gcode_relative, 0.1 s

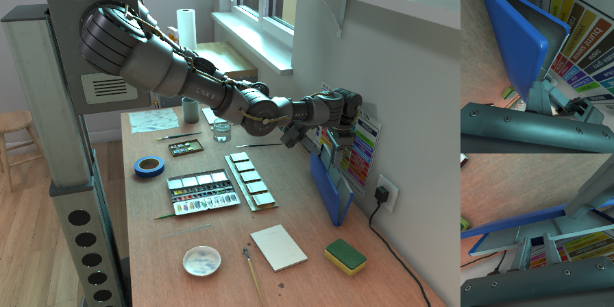R 686 -163 145, 1 0 -100, 22 98 0, 24. L 659 -89 144, 48 -75 -46, 58 -13 81, 0. Base. Camera 94 -1004 786, 23 82 -53, 96 -28 0

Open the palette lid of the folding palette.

T1 G91 G1 X0.0 Y0.0 Z0.0 A0.0 B0.0 C0.0 S13.8
T2 G91 G1 X-5.9 Y1.0 Z1.4
